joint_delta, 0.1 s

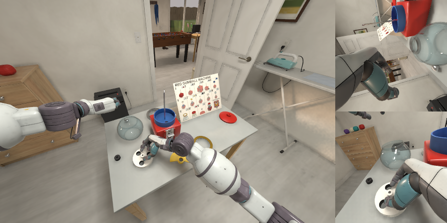R joints 49 27 -46 117 48 -55 43, 542 133 787, -30 63 -71, 90 43 0, 21, tips 22 29 153, 23 87 155, 9 54 93. L joints 136 78 -123 129 6 -31 13, 719 326 1004, 84 32 -44, -37 93 -2, 34, tips 21 -21 153, 22 -95 155, 9 -54 93. Torso joints 418. Base. Head 0 41. Camera 227 0 1378, 75 0 -66, 0 -100 0

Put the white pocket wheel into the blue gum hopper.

R493496496496484502503501t500499500i500500500m500500499 L500500500500500500500501t500500500i500501500m500500500 B500500500 E500500
